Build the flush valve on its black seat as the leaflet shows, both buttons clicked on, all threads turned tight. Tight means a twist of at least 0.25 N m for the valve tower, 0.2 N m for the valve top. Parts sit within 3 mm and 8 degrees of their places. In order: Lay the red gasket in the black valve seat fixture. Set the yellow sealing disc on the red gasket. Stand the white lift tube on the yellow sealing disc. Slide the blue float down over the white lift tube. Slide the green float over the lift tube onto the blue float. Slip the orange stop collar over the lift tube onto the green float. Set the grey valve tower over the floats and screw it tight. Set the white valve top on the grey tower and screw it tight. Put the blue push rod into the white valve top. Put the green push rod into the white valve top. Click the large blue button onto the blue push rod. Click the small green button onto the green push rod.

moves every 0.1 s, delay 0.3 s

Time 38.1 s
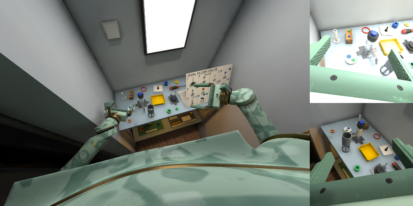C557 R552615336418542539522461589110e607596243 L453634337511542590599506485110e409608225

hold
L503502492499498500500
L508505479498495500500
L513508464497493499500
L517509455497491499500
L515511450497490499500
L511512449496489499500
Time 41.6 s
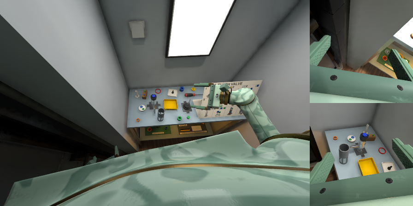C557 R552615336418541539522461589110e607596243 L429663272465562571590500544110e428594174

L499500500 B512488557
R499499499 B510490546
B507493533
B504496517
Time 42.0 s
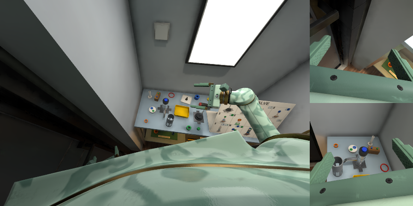C557 R552616336418542539522461589110e606596243 L429663272465562571590500544110e427594174

hold
hold
hold
hold
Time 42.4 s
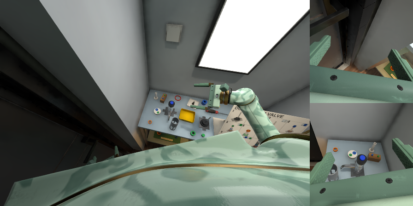C557 R552615336418542539522461589110e607596243 L429663272465562571590500544110e427594174

hold
hold
R500504500e507498501 L500504500e499504500
R500511500e514499502 L500511500e499511501
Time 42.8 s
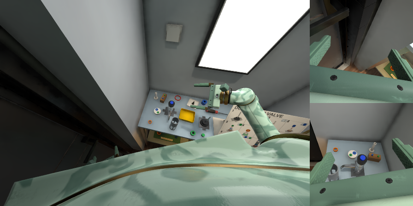C557 R552615336418542539522461589110e607596243 L429663272465562571590500544110e428594174

R500518500e516504503 L500518500e498518501
R500523500e513509503 L500523500e498522501
R500527500e510512503 L500527500e499523502
R500525500e508513502 L500525500e500522502
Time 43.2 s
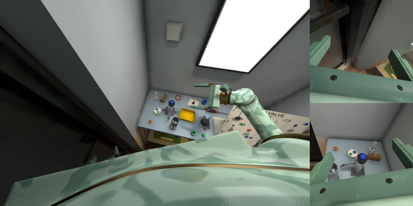C557 R552616336418542539522461589110e611592244 L429664272465562571590500544110e427594174

R500521500e507514502 L500521499e500520500
R500520499e506515502 L500520499e499520500
R500522500e505515502 L500522500e499521501
R500521500e505515502 L500522500e499521501
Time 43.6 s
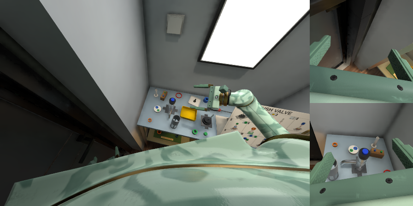C557 R552617335418541539522461589110e615588244 L429665272465561571590500544110e427594174

R500521500e505515502 L500521500e499521501
R499520500e505515502 L500520500e499520500
R499519500e505515503 L500519500e499520500
R500518500e506514503 L500519500e499520500
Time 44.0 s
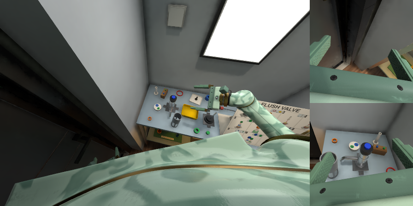C557 R552617334418542539522461589110e616585244 L429665271465562571590500544110e427593174

R500515500e507512503 L500516500e498519499
R500509500e506506503 L500509500e498512499
Re504500502
hold
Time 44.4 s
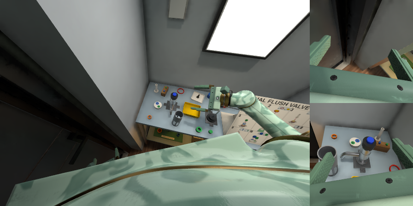C557 R552616333418542539522461589110e619582244 L430664270465562571590500544110e427593173

hold
hold
hold
R498498502500500501500
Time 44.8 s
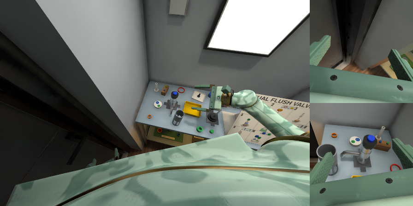C557 R552615333418542539522461589110e621581244 L430663270465562571590500544110e426593172

R495494506501502503500e500501503
R491489513503504507500e499502506
R488483520504507510500e498503509
R486477526504510513500e497504513
R486473532503513516500e496504516
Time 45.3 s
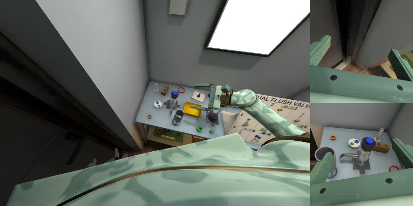C557 R550613335417537542527460588110e621582246 L430663270465562571590500544110e426593172

R487472537502515518500e495504519
R491473540500518518500e495504521
R496478542497521518500e495504522
R501484543494523517500e494502524
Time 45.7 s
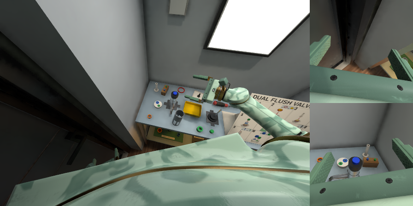C557 R545603349420517557549464579110e619583252 L430663270465562571590500544110e426593172

R506494542490524515500e494500525
R509505538486524512500e494498525
R512515533483524508500e495497525
R513524526481523504500
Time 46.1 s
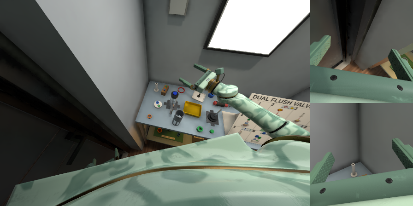C557 R544596364436505576574482564110e618584260 L430663270465562571590500544110e426593172

R514530517480521501500
R514532510479518498500
R513532503480516495500e497490520
R513529498481513494500e498490518
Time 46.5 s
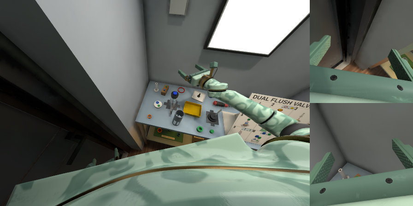C557 R550605377466523591594504535110e615582272 L430663270465562571590500544110e426593172

R512525495484510494500e498492514
R510520494487507494500e498494511
R507514495490505495500e498496509
R504508496494503497500e499498506
